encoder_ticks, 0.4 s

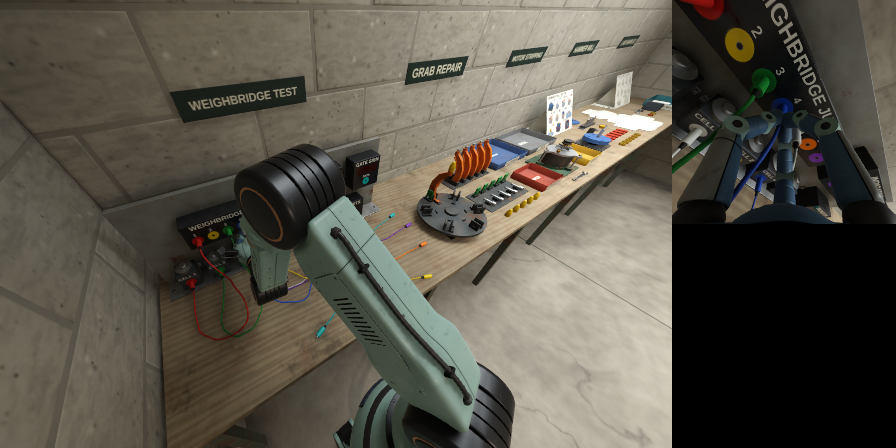R joints -21 39 121 23 -71 53, 622 153 1057, 100 0 -10, 4 -87 49, 1, tips 0 -9 146, 3 3 144, -10 7 147. Torso joints 310. Base. Camera 38 167 1567, 62 -38 -69, -52 -85 0
1804,2488,3423,2310,1245,2648,1,0,-9,146,3,3,144,-10,7,147,310,0,0,2048

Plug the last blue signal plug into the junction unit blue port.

1802,2486,3433,2310,1232,2652,0,0,-4,144,1,1,143,-2,1,143,310,0,0,2048
